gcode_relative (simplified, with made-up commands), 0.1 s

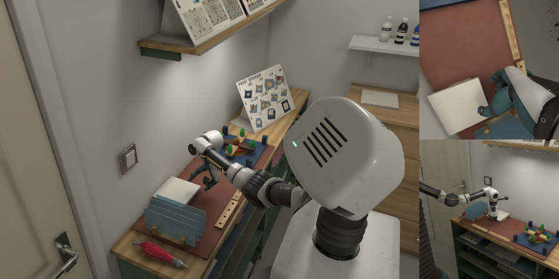R 525 -535 82, 56 37 -74, -62 -41 -67, 47, tips 15 4 124, 15 89 125, 6 44 75, -10 40 66, -22 39 59. Base. Camera 9 384 970, 38 -75 -54, -90 -45 -1

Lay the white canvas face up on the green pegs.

G91 G1 X0.5 Y-2.8 Z0.0 A1.3 B-2.4 C-4.1 S47.3
